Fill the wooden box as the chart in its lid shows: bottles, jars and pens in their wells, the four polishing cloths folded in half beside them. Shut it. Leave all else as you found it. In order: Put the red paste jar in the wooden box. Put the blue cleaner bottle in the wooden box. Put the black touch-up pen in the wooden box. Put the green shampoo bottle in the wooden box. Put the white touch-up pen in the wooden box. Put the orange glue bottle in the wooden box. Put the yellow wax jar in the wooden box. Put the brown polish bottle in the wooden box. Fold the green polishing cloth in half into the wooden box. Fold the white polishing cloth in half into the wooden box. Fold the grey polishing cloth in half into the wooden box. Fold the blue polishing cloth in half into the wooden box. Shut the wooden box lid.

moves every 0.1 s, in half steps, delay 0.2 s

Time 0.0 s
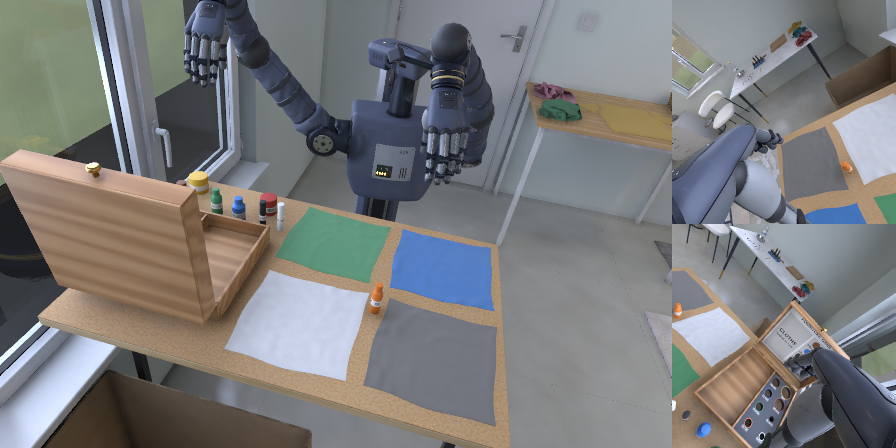C535 R441580498500600500498500400096t515488623i521606624m504606625r487607622l472604602e448589576 L553597448500600500503500600096t515512623i521394624m504394625r487393622l472396602e593598522

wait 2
Le511498494
Le522496489
Le528492486
Re486494511 Le530492486
Re484492513 Le531490483
R500502500e482492514 L500502500e531488483
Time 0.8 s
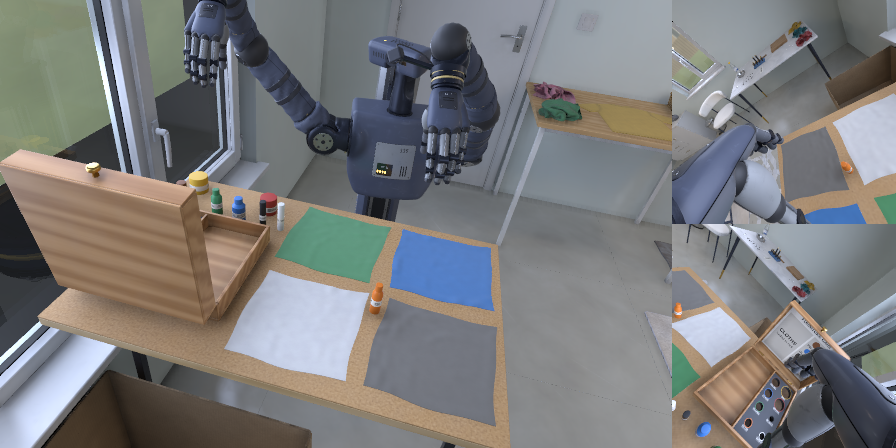C535 R441580498500600500498500400096t515488623i521606624m504606625r487607622l472604602e446587578 L553597448500600500503500600096t515512623i521394624m504394625r487393622l472396602e599596519

Re480490514 Le533486483
Re480488514 Le533484483
Re478486515 Le531484483
Re478486515 Le529482484
Re478486515 Le529482484
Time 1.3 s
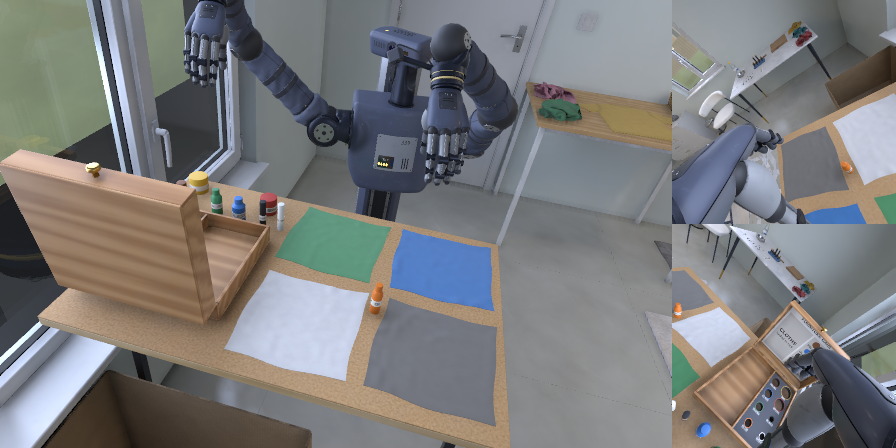C535 R441581498500600500498500400096t515488623i521606624m504606625r487607622l472604602e441584582 L553597448500600500502500600096t515512623i521394624m504394625r487393622l472396602e607592514

Re478486513 Le527480484
Re478486513 Le526480487
Re480486510 Le524480487
Re480488510 Le522480487
Re481488508 Le520480488
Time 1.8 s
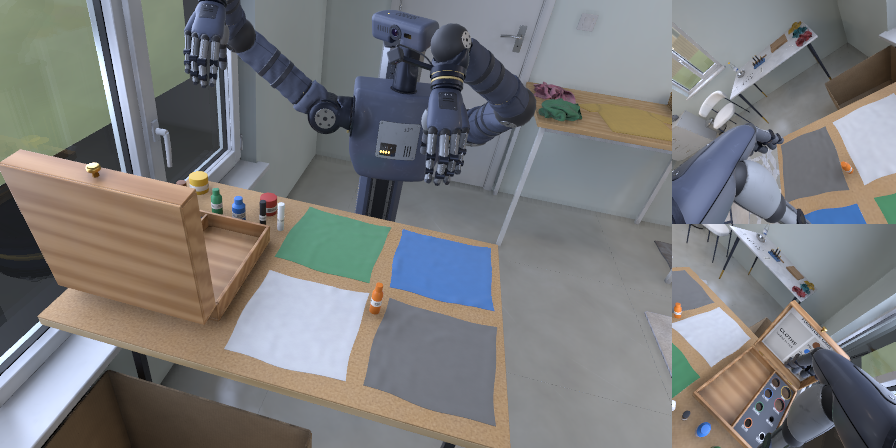C535 R441581498500600500498500400096t515488623i521606624m504606625r487607622l472604602e435580585 L553597448500600500503500600096t515512623i521394624m504394625r487393622l472396602e614586510

Re481488508 Le520480490
Re483488507 Le518480490
Re483488506 Le516480491
Re483490506 L500500502e516480491
Re482490504 Le516478491
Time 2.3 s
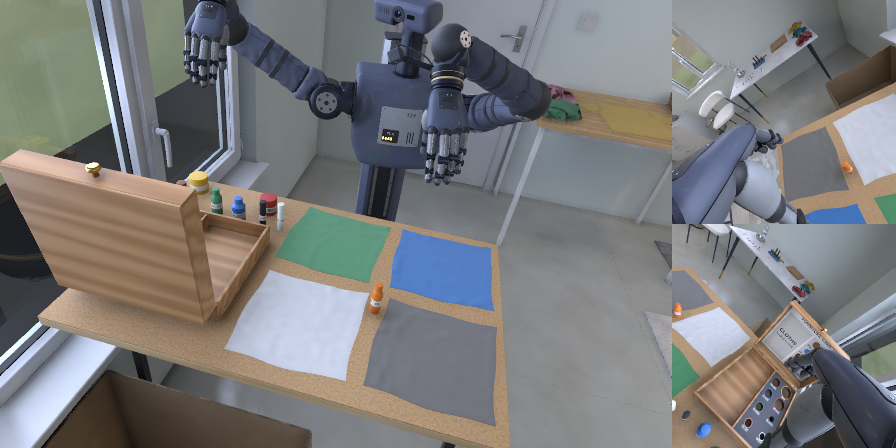C535 R441581498500600500498500400096t515488623i521606624m504606625r487607622l472604602e430577587 L553597448500600500503500600096t515512623i521394624m504394625r487393622l472396602e619581507

Re484490503 Le515478493
R502500500e486492503 Le513478493
Re488494500 Le511482494
Re490494500 Le509484494
Re492496500 L500498500e505488497
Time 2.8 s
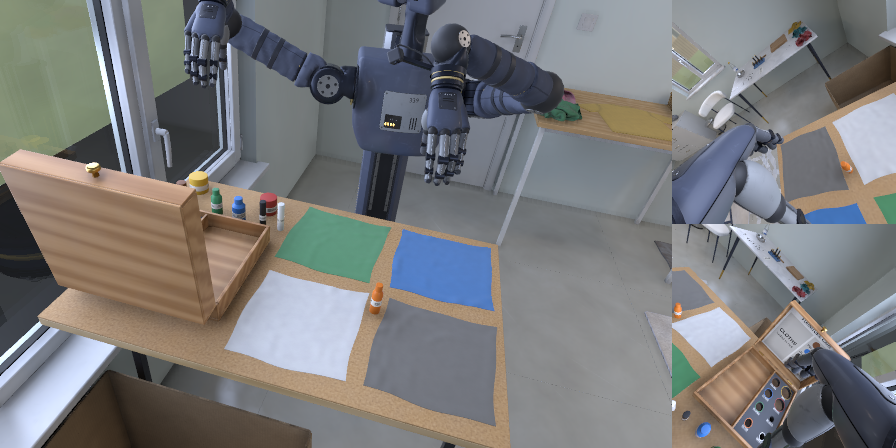C535 R441581498500600500498500400096t515488623i521606624m504606625r487607622l472604602e426575588 L553597448500600500502500600096t515512623i521394624m504394625r487393622l472396602e623575505

Re494496499 Le504490497
R500498500e496498499 Le504492497
Re496498499
hold
hold
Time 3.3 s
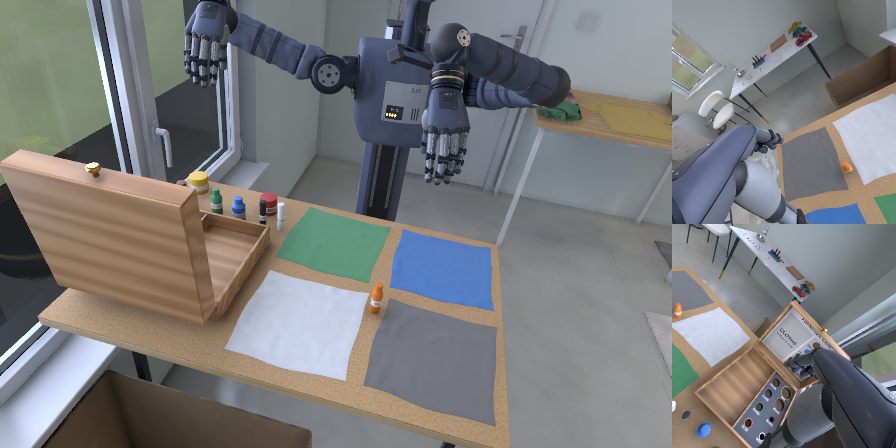C535 R441581498500600500498500400096t515488623i521606624m504606625r487607622l472604602e424574588 L552597448500600500503500600096t515512623i521394624m504394625r487393622l472396602e624572504

R500498502
hold
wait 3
Ri501500500r500492501l500499501
Ri502500500m501500500r500462496l502480507
Rm502500500r502437471l505448498
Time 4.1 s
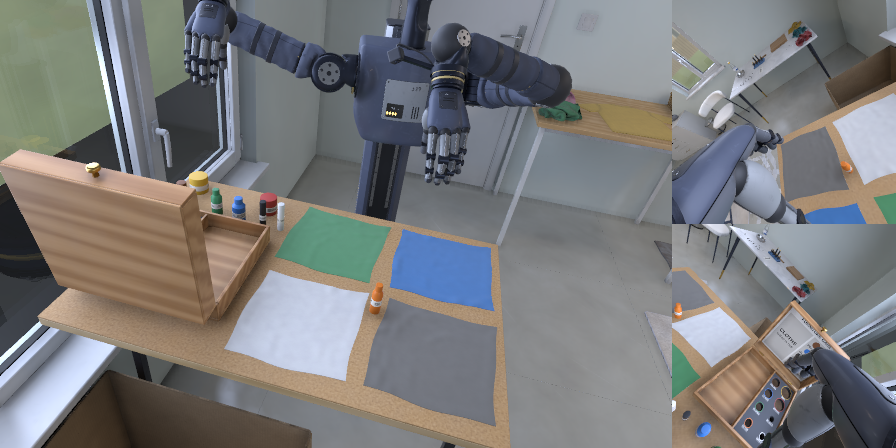C535 R441580498500600500498500400096t515488623i521606624m504606625r487606622l472604602e424574588 L553597448500600500503500600096t515512623i521394624m504394625r487393622l472396602e624572504

Rm502500500r502448450l507438471
Ri501500500r502475452l505460452
Rr501496474l502488464
Rl500501483
hold
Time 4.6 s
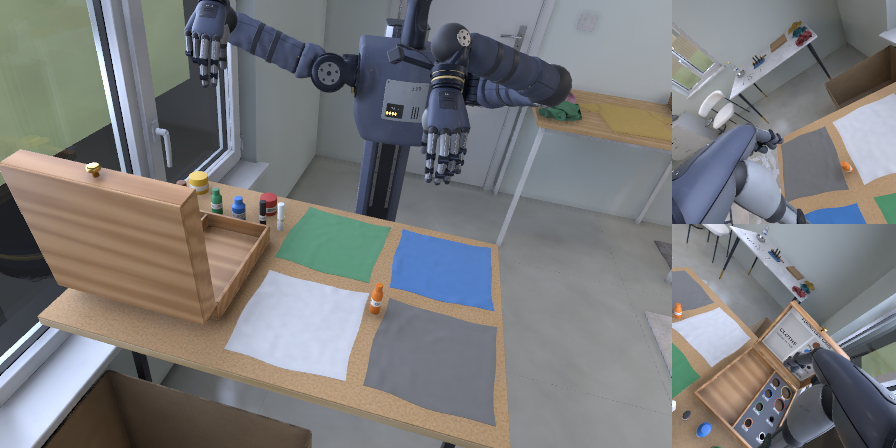C535 R441580498500600500497500400096t515488623i523605624m506606625r490540571l479537569e424574588 L553597448500600500503500600096t515512623i521394624m504394625r487393622l472396602e624572504

R502506502500498500500t500508501i500489501m500492500r500500499l500500497
R507518507500496500500t500512501i500487501m500488500
R513534512500492500500t500508501i500494500m500488500
R518552517500488500500t500505500i500497500m500495500
R523566522500484500500t500503500m500499500
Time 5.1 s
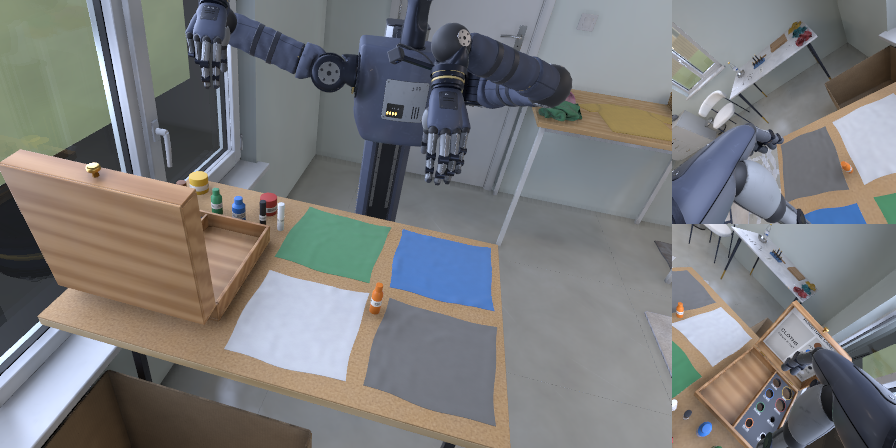C535 R442583499500600500500500400083t515497624i524594625m506597625r490540567l478539560e422579588 L553597448500600500503500600096t515512623i521394624m504394625r487393622l472396602e624572504

R528574525500482500500t500509501i500495501m500498500r500501498l501500499
R529578525502482500500t500503500i500499500r500500499l501500500e504660430
R529580525502482500500t500499500m500499500e515630462
R530580529502482500500r500500501e517596503
R529578531502482502500t500498500e516576527
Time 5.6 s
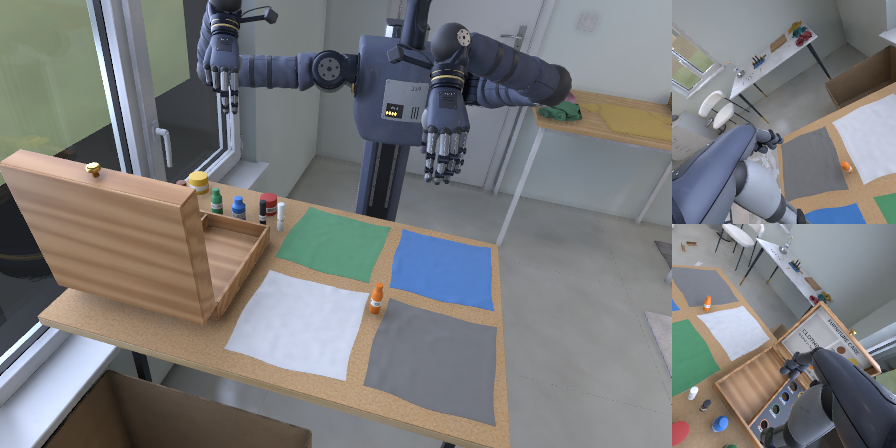C535 R449602505500600499515499401073t515504625i524591626m506592625r490540566l479539559e421616576 L552597448500600500503500600096t515512623i521394624m504394625r487393622l472396602e624572504

R527578531500482502500e518564539
R528578529500482500500e518558549
R528580527502480500500e525562544
R528578525502480500500e529560543
R530578527500482500500e531554551
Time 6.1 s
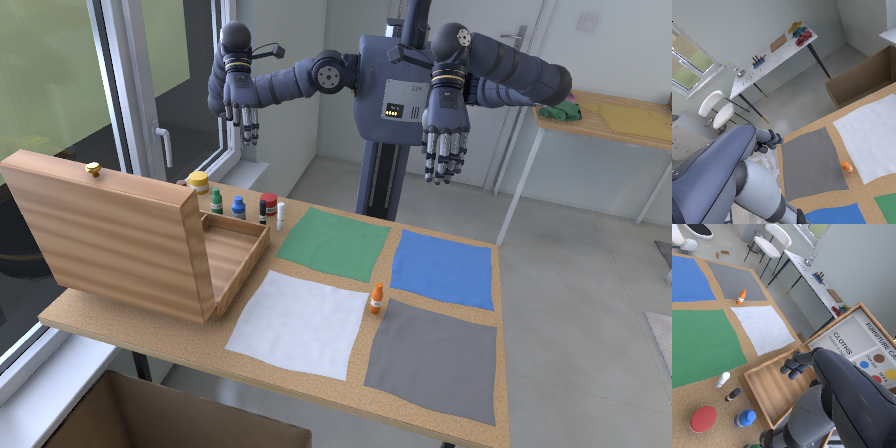C535 R457624513500600500532500405076t515501625i524592626m506592625r490540566l479539560e427635586 L553597448500600500503500600096t515512623i521394624m504394625r487393622l472396602e624572504

R528578529500482500500
R526572525500484500500
R523564522500486500500
R520550516500488500500
R515534511500492500500
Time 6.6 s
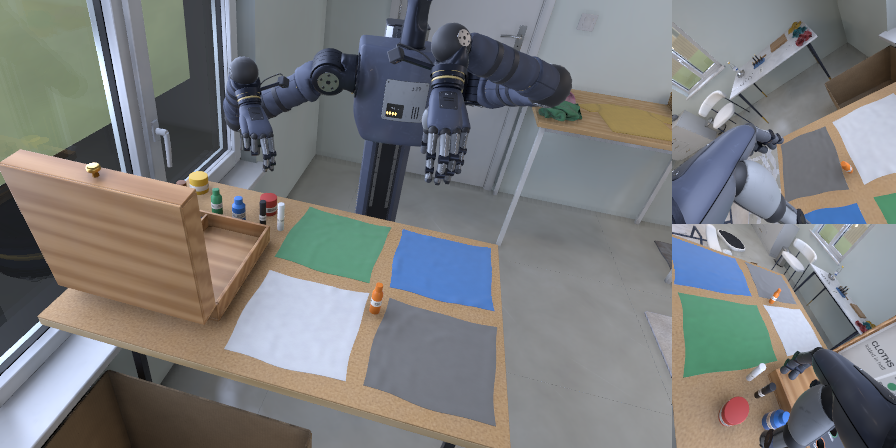C535 R464645520500600500547500412076t515501625i524592626m506592625r490540566l479539560e437650598 L553597448500600500503500600096t515512623i521394624m504394625r487393622l472396602e624572504

R507520507500494500500
R503508504
hold
hold
R500506500t500503500i500496500m500496500
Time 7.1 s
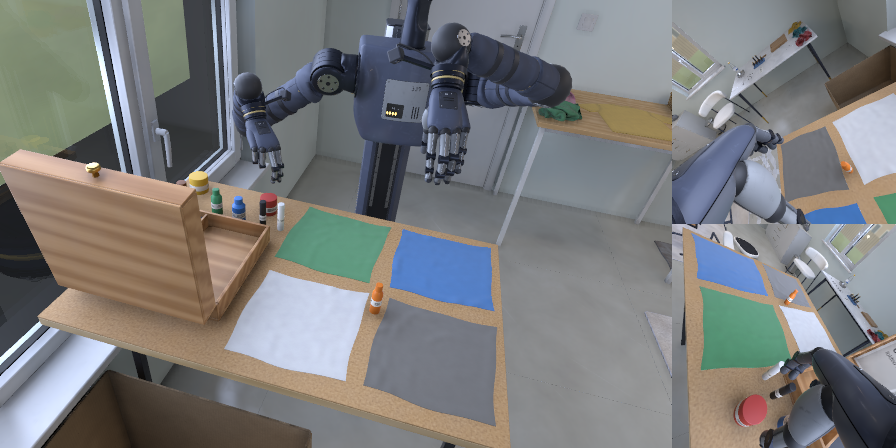C535 R467651522500600500552500415076t515501625i524592626m506592625r490540566l479539560e440654601 L553597448500600500503500600096t515512623i521394624m504394625r487393622l472396602e624572504

R500516500t500504500m500495500
R500528500i500496500
R500536500i500499500m500499500
R500542502t500508500i500496500m500496500r500500498l500501499
R500546502502502500500t500501500i500499500m500499500r500500499l500501500
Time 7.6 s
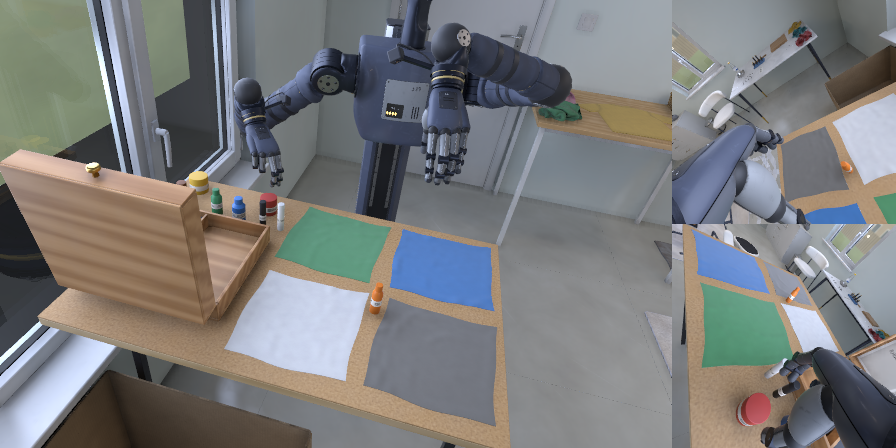C535 R467657522500600500552500415068t515505625i524588625m506588625r490540566l479539560e444656604 L553597448500600500503500600096t515512623i521394624m504394625r487393622l472396602e624572504

R500548502t500506500i500496500m500497500r500500499l500500499
R500548500t500497500i500501500m500502500r500500501l500500501
R500542500t500498500i500502500
R498534502
R500524502
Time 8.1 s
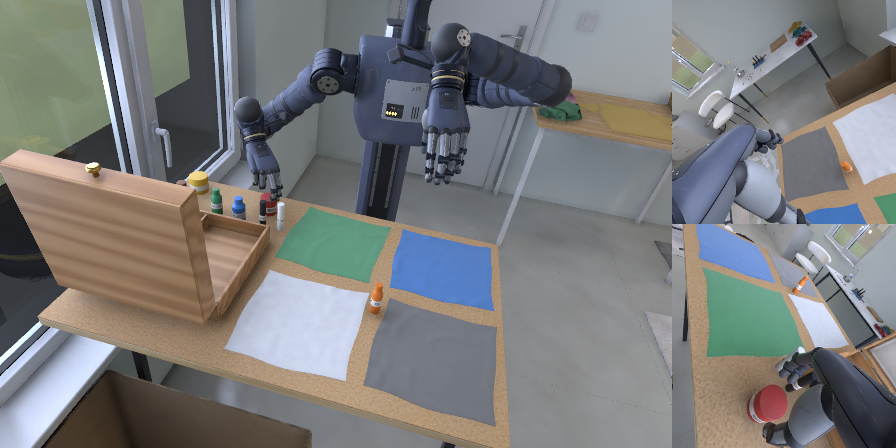C535 R467670523500600501551500414065t515507625i524587626m506587625r490540566l479539560e450660610 L553597448500600500503500600096t515512623i521394624m504394625r487393622l472396602e624572504

R500516500
R500508500
hold
hold
Rt500503500i500496500m500496500
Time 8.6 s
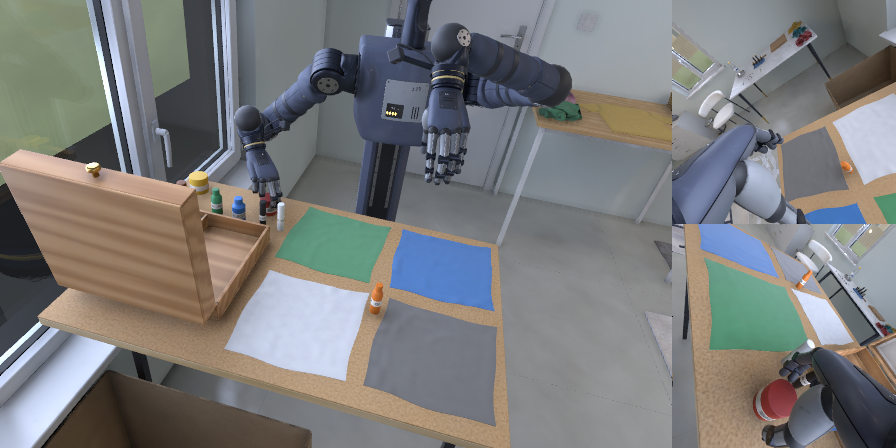C535 R466674523500600501551500414066t515507625i524587626m506587625r490540566l479539560e452661612 L553597448500600500503500600096t515512623i521394624m504394625r487393622l472396602e624572504

Rt500511500i500488500m500488500
Rm500488500
Rt500510500i500489500m500489500
Rt500503500i500495500m500495500
Rt500501499i500499499m500499499
Rt501510498i499496499m500496498r500500498l500500498
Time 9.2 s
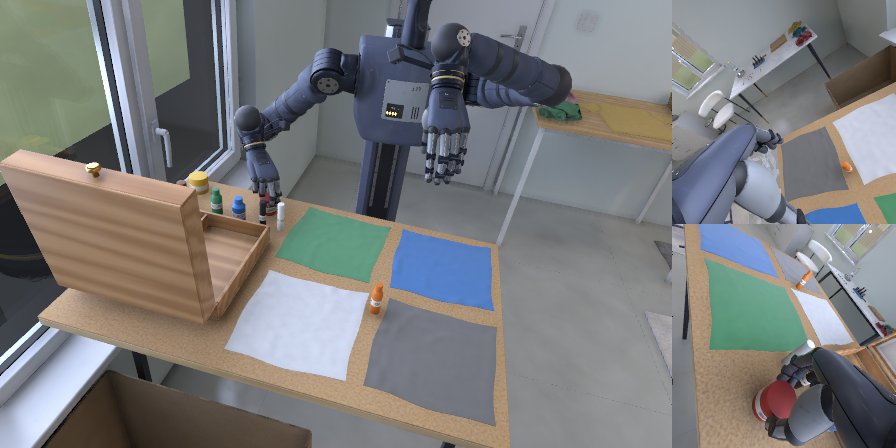C535 R466673523500600501551500414043t515516625i524574626m506575626r490540566l479539560e452661612 L553597448500600500503500600096t515512623i521394624m504394625r487393622l472396602e624572504

Rt501519496i499492498m500492497r500500497
Rt501521496i499490499m500491498r500500497l501500497
Rt501521495i499488498m500489497r500500497
Rt502521496m500488497r500500497l501501498
Rr500500497l501500498
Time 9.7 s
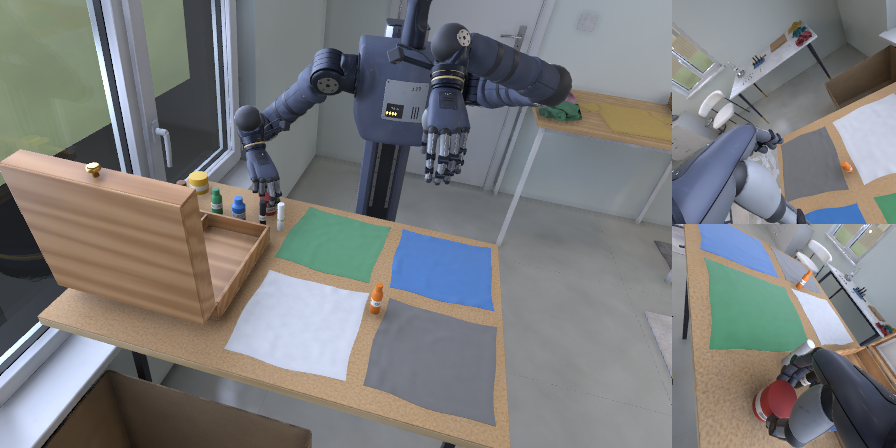C535 R466674523500600501551500414040t515519624i524574625m506574625r490540563l479540557e452661612 L553597448500600500503500600096t515512623i521394624m504394625r487393622l472396602e624572504

Rm500489497r500500497l500500498
R500498500
R500486500t501519496i499490498m500490498r500501497l500500498
R500470500500502500500l500501498
R502452500500504500500t501518496i499491498m500491497l500501498
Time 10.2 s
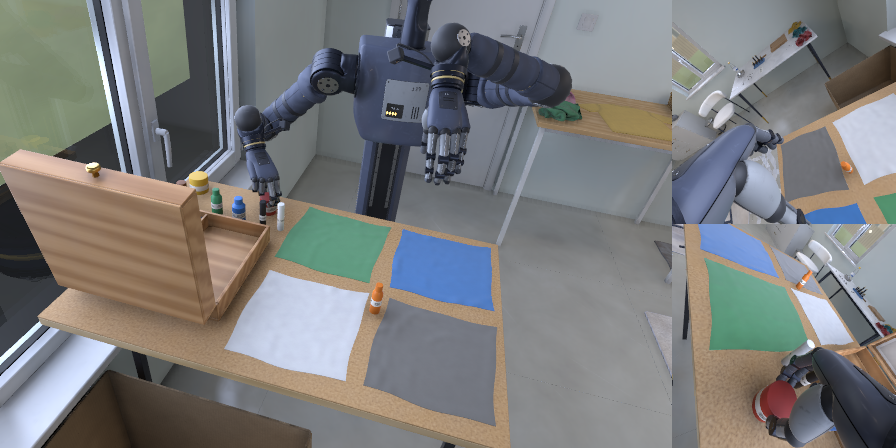C535 R466672523500600501551500414040t515518624i524573625m506574625r490540559l479540554e451660611 L553597448500600500503500600096t515512623i521394624m504394625r487393622l472396602e624572504

R502436500500504500500m500491497r499501499l500501498
R500422500500506500500t501517497
R498418500500506500500r500501499l500501499
R493426493500506500500t502519497r500501499
R482436483500508500500
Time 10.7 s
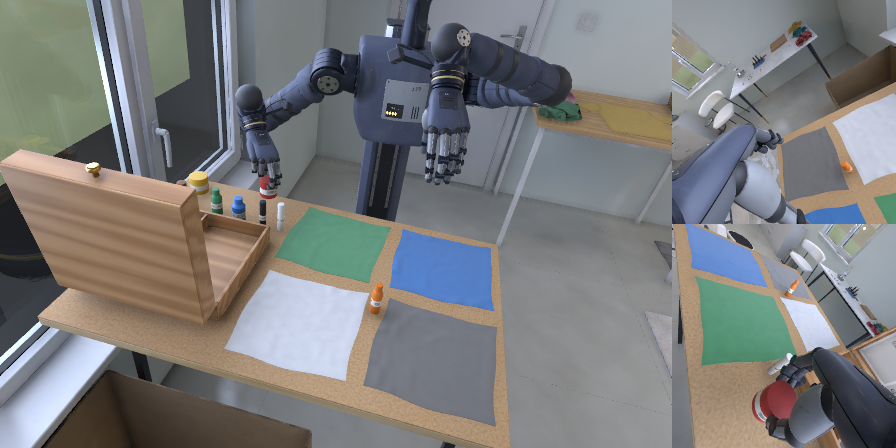C535 R466655523500600500547500412040t515518624i524573625m506573625r490542557l478541551e443655604 L553597448500600500503500600096t515512623i521394624m504394625r487393622l472396602e624572504

R468454472500516500500
R456472464500522500500
R446486454500524500500t501518497r500501500
R438494447500524500500
R434498444498524500500
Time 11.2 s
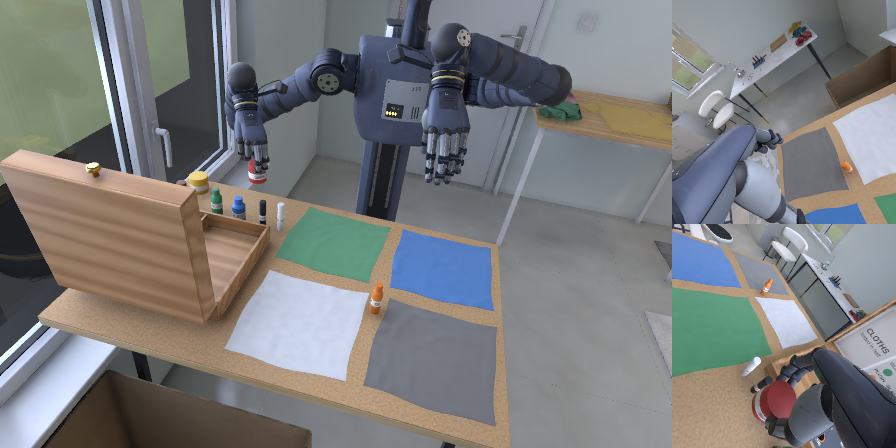C535 R457644514500600500533500406040t515518625i524573625m506573625r490542556l478542551e434647595 L553597448500600500503500600096t515512623i521394624m504394625r487393622l472396602e624572504

R434500444498524502500
R434500446500524502500t501517497i499492499m500492498
R434498444498524500500
R436498444498524500500
R436500444498526502500
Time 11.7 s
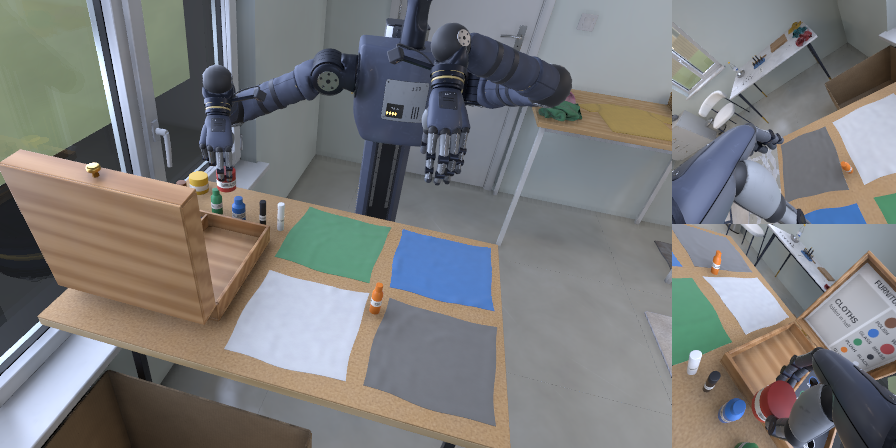C535 R439644499500600500511500401041t515518625i524573625m506573625r490543556l478542551e428639589 L553597448500600500503500600096t515512623i521394624m504394625r487393622l472396602e624572504

R434500444498526502500t501516497m500493498
R434500444498524500500t501515497i499493498
R436498444498524500500
R436498444498524502500i499493499
R436500444498524502500t501518497i499492499m500492498e492460459
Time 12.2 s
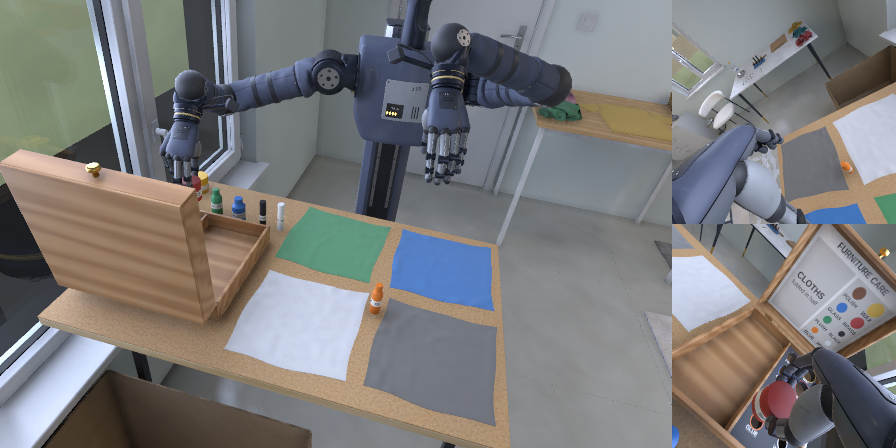C535 R421644484501600500488501401041t515518624i524573625m506573625r490543556l478542551e423626581 L553597448500600500503500600096t515512623i521394624m504394625r487393622l472396602e624572504

R434500444498524500500t501519496i499491498m500491497e501484447
R433500442498526500500i499491498e513510432
R435500442498526500500
R439502443498524502500t501518497
R445508448498522502500
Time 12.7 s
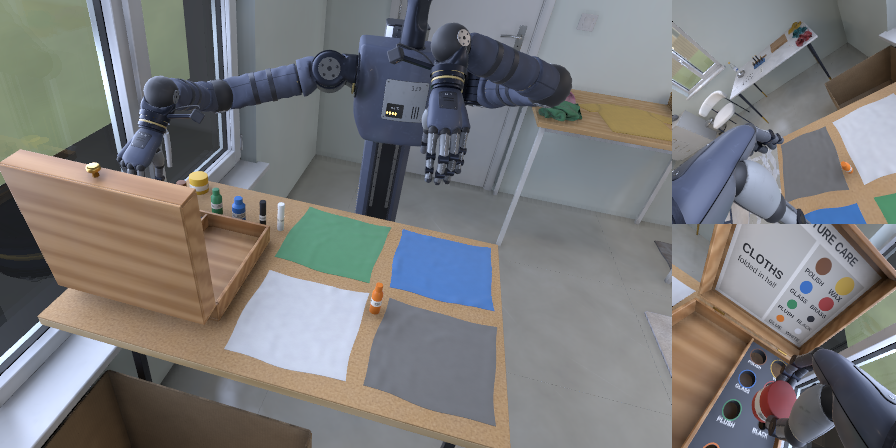C535 R402644469501600500464500407040t515518624i524573625m507573625r490543556l478542551e424623565 L552597448500600500503500600096t515512623i521394624m504394625r487393622l472396602e624572504

R459526459500516502500
R472542471500510502500
R487554484
R497558495
R500546500
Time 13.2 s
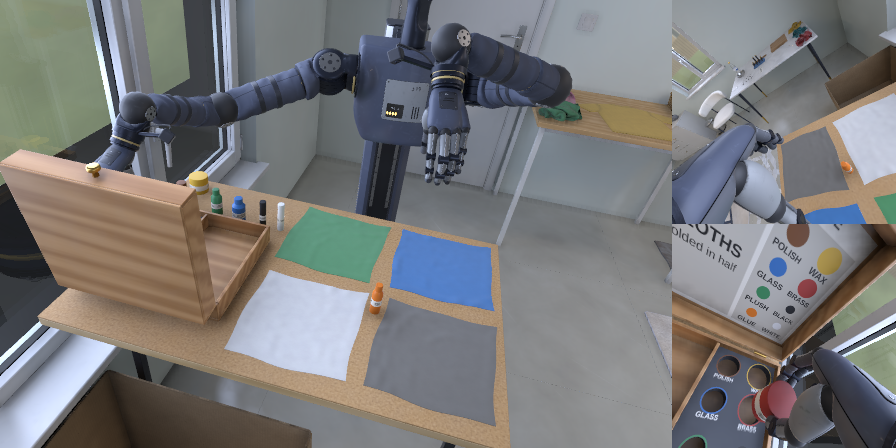C535 R391652460500600500452500412040t515518624i524573625m507573625r490543556l478542551e430626553 L553597448500600500503500600096t515512623i521394624m504394625r487393622l472396602e624572504

R502530500
R502514500
hold
hold
Ri499492499m499492498
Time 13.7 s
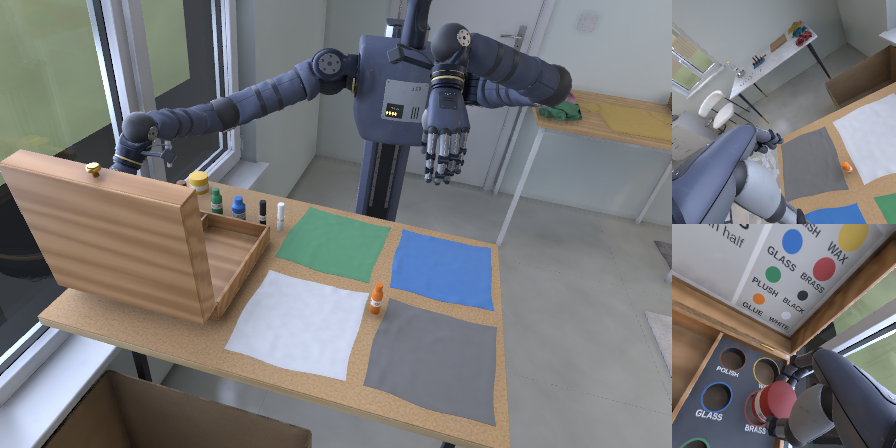C535 R391660460500600500453500412040t515518624i524573625m507573625r490543556l478542551e430628554 L553597448500600500503500600096t515512623i521394624m504394625r487393622l472396602e624572504

hold
hold
R502496500t501517497m500492498
Rt501516497
hold
Rt501515497
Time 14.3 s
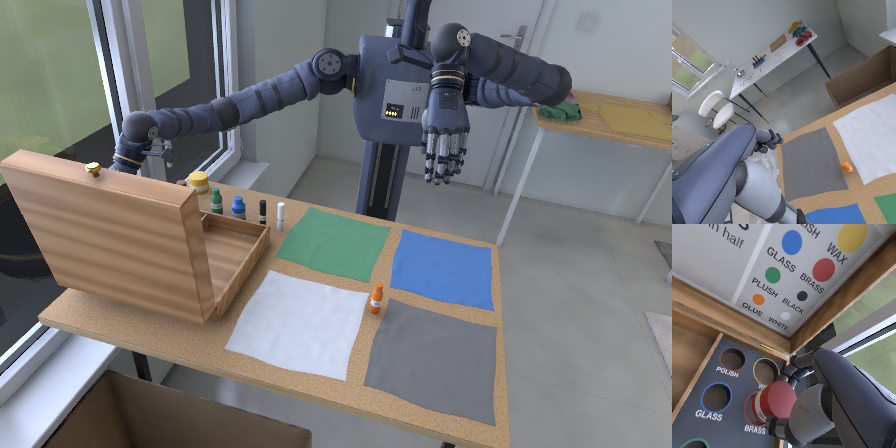C535 R392659460500600500453500412041t515518624i524573626m506573625r490543556l478542551e430628554 L553597448500600500503500600096t515512623i521394624m504394625r487393622l472396602e624572504

Ri499492498m500493498
R500500502
R498504502
R498506500t501518497m500492498
R498508500
R498510500t502519496i499491498m500491497
R500510502
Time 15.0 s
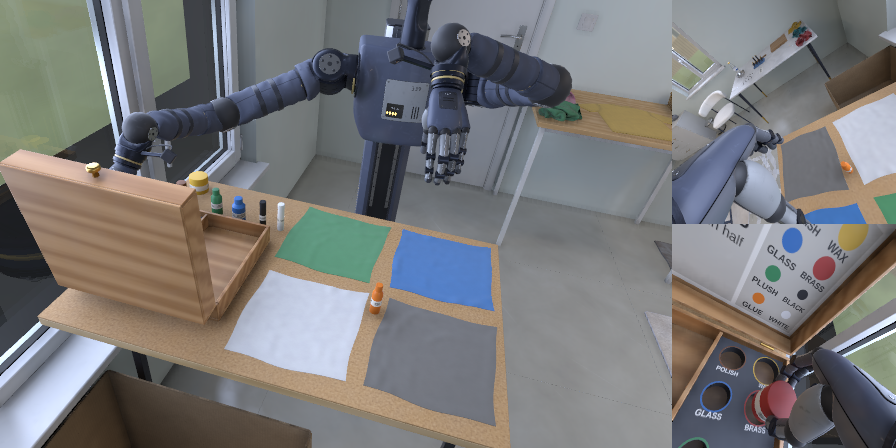C535 R391661460500600500453500412041t515518624i524573625m506574625r490543556l478542551e430629554 L553597448500600500503500600096t515512623i521394624m504394625r487393622l472396602e624572504

R502510502
R500510500
R500510500
R500510500
R502510500
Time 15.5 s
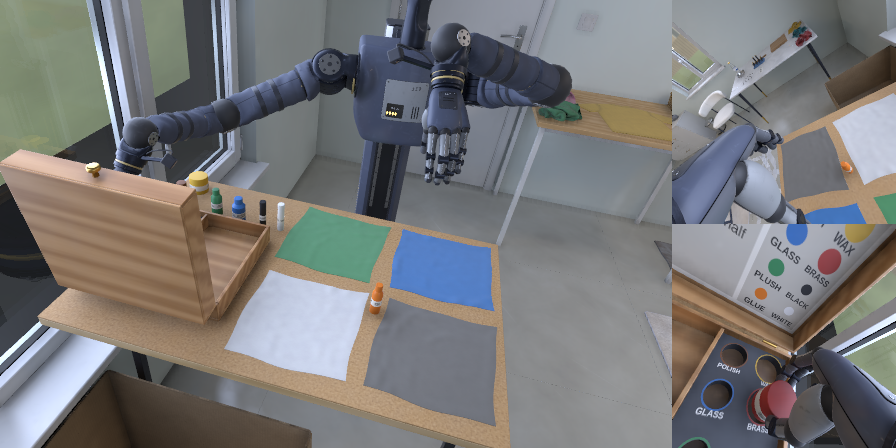C535 R391663460500600500453500412040t516518624i524573625m506573625r490543556l478542551e430630555 L553597448500600500503500600096t515512623i521394624m504394625r487393622l472396602e624572504

R500510502
R500510502
R500510500
R502510500
R502510500
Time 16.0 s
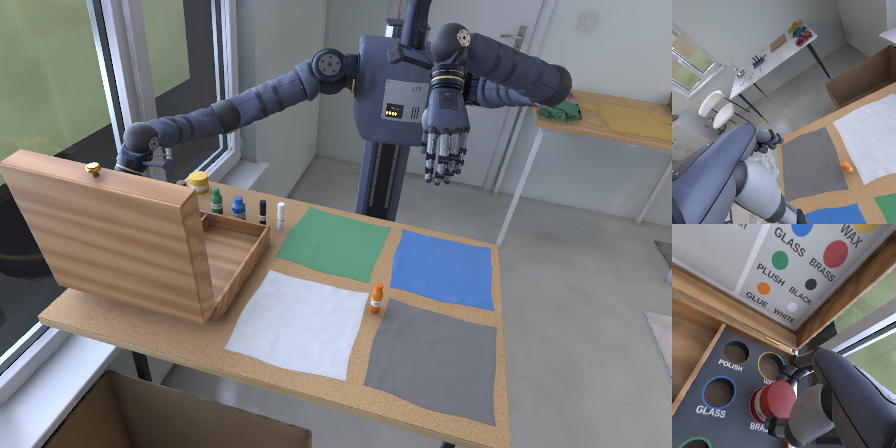C535 R391667460500600500453500412040t516518624i524573625m506573625r490543556l478542551e431631555 L553597448500600500503500600096t515512623i521394624m504394625r487393622l472396602e624572504

R500510500
R500510500
R500510502
R500510502t500518497
R500508500
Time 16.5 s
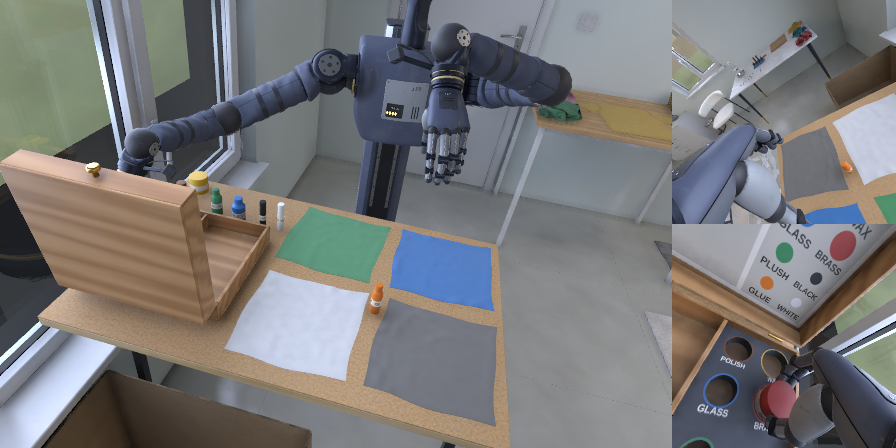C535 R391670460500600500453500412040t516518624i524573625m506573625r490543556l478542551e431632555 L553597448500600500503500600096t515512623i521394624m504394625r487393622l472396602e624572504

R500510500
R500508500
hold
R500498500
hold
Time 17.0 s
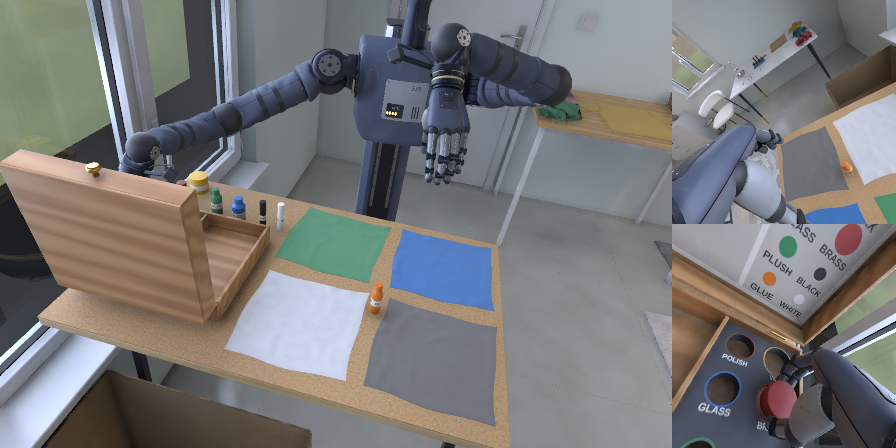C535 R391672460500600500453500412040t515518624i524573625m506573625r490543556l478542551e432633555 L553597448500600500503500600096t515512623i521394624m504394625r487393622l472396602e624572504

R500500500
hold
hold
hold
R500500502t501510498i499495499m500496499
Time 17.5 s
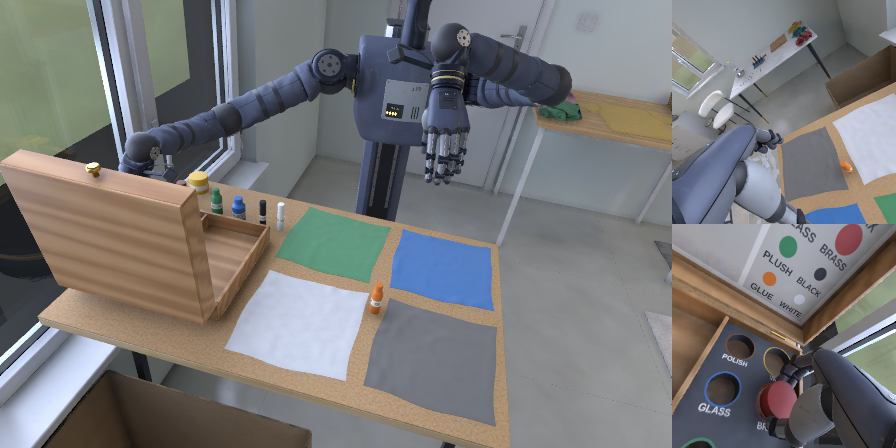C535 R391672460500600500453500412040t515518624i524573625m506573625r490543556l478542551e432633555 L553597448500600500503500600096t515512623i521394624m504394625r487393622l472396602e624572504

Rt500501500i500499500m500499500
Rt500499500i500501500m500501500
Rt500498500i500503500m500503500
Rt500497500i500504500m500504500
Rt500494500i500507500m500507500r500499502l500499501
Rt500496500r500498503l500498504
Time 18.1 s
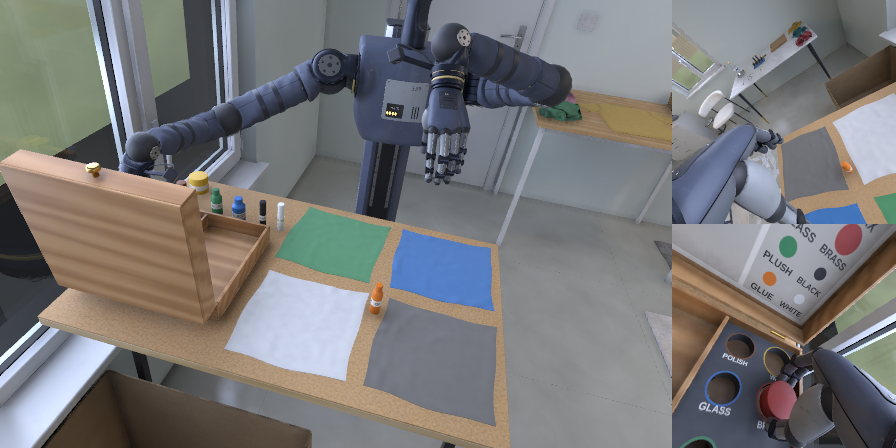C535 R391672460500600500453500412045t515515624i524575625m506576625r490543556l478542551e431633555 L553597448500600500503500600096t515512623i521394624m504394625r487393622l472396602e624572504

Rr500497504l501497504
Rr500499506l501499505
hold
Rr500500504l500500503
Rt500501500i499501500
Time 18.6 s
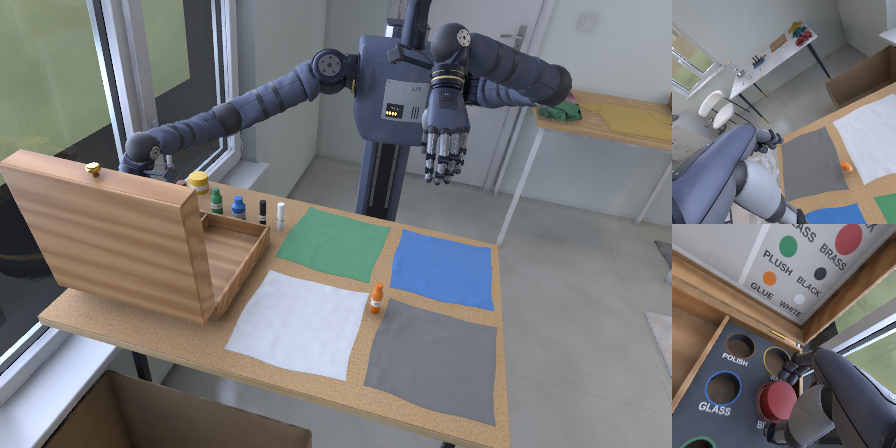C535 R391672460500600500453500412056t515511624i524582625m506582625r490540562l479539556e431633555 L553597448500600500503500600096t515512623i521394624m504394625r487393622l472396602e624572504

Rr500500502l500500502
hold
Rr500500501
R500494500
R500482500
R500462500
R502442500
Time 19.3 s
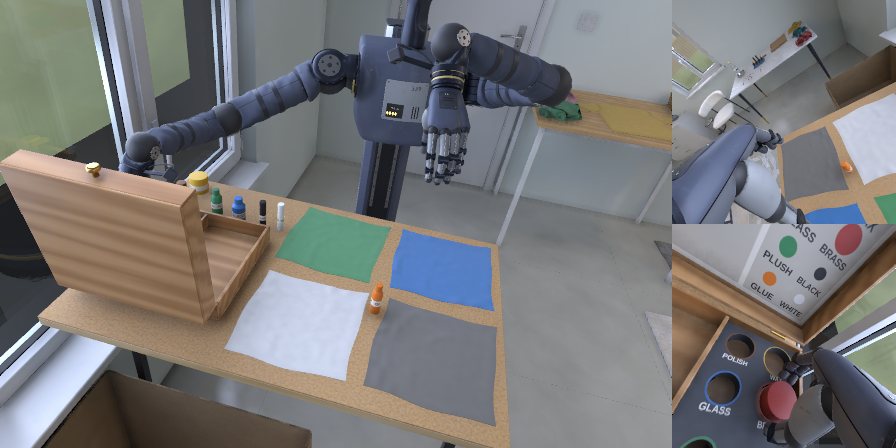C535 R391670460500600500453500412056t515511624i523582625m506582625r490540566l478539559e431632555 L553597448500600500503500600096t515512623i521394624m504394625r487393622l472396602e624572504

R504432501
R509430506
R517436515500498500500t500505500i500495500m500495500
R530452527500494500500
R542470538500490500500t500505500i500495500m500495500
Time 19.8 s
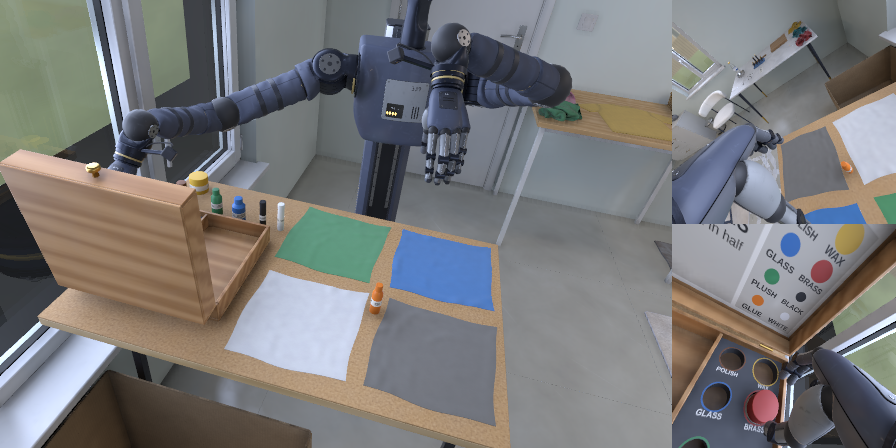C535 R392655461500600500453500412055t515512624i523582625m506582625r490540566l478539559e429627556 L553597448500600500503500600096t515512623i521394624m504394625r487393622l472396602e624572504

R554486546500486500500t500504500i500498500m500498500
R564496552500486498500t500501500
R566500556502486498500t500504499i500498500m500497499r500500499
R568500556502484498500t500499500i500499500m501500500r499500500
R570500553502484498500t500499500m500501500r500500501
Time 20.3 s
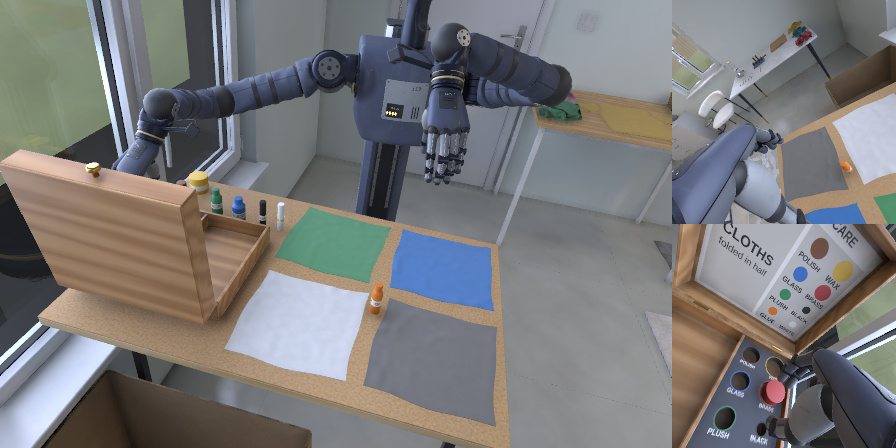C535 R406649472499600499462499407044t515518624i523577625m506576625r490540566l478539559e423623574 L552597448500600500503500600096t515512623i521394624m504394625r487393622l472396602e624572504

R570500555502484498500r500500501
R568502556500484498500
R566502556500486500500
R566500556502486500500
R567500558502486498500
